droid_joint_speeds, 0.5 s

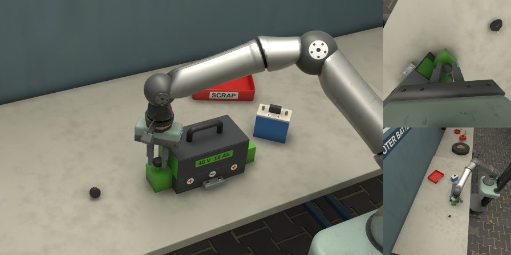R joints -18 54 52 77 -43 69 -69, 464 448 926, 1 0 -100, 61 79 0, 24. Torso joints 493. Camera -519 916 1918, 68 -39 -63, -45 -89 6

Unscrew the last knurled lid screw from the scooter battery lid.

[-0.11, -0.09, -0.23, -0.02, 0.21, -0.08, 1.19, 0.64, -0.001]
